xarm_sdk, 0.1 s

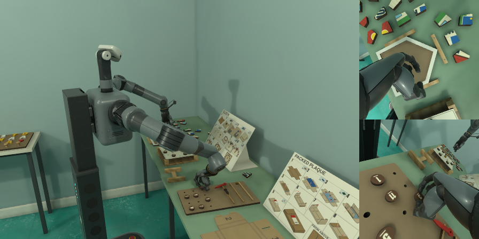R 418 -340 17, 1 -1 -100, 0 100 -1, 10, tips 17 28 107, 26 64 108, 6 44 72, -13 40 64. L 601 355 107, 8 -70 -71, -8 -71 70, 14, tips 17 -25 107, 26 -68 109, 6 -44 74, -13 -40 67. Base. Camera -291 -1381 830, 46 83 -32, 87 -49 -2
right.set_servo_cartesian([417.7, -339.6, 17.0, -179.6, 0.5, -179.8])
right.set_gripper_position(89)
right.move_thumb(17.1, 27.5, 107.2)
right.move_index(25.6, 64.3, 108.4)
right.move_middle(5.6, 43.9, 71.5)
right.move_ring(-13.2, 40.3, 63.6)
left.set_servo_cartesian([601.2, 354.5, 107.5, 135.3, -6.5, -0.3])
left.set_gripper_position(127)
left.move_thumb(17.0, -25.0, 107.3)
left.move_index(25.9, -67.7, 108.5)
left.move_middle(5.6, -44.1, 74.4)
left.move_ring(-13.1, -40.2, 66.7)
base.move(0.0, 0.0, 0.0)

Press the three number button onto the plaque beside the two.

right.set_servo_cartesian([416.8, -337.6, 39.9, -179.6, 0.5, -179.3])
right.set_gripper_position(0)
right.move_thumb(18.1, 33.3, 105.2)
right.move_index(25.6, 58.4, 106.5)
right.move_middle(5.6, 43.9, 69.1)
right.move_ring(-13.2, 40.3, 61.2)
left.set_servo_cartesian([601.3, 354.8, 107.5, 135.3, -6.6, -0.3])
left.set_gripper_position(124)
left.move_thumb(16.9, -25.0, 107.3)
left.move_index(25.6, -67.0, 108.5)
left.move_middle(5.6, -44.2, 74.0)
left.move_ring(-13.1, -40.2, 66.9)
base.move(0.0, -0.1, 0.0)
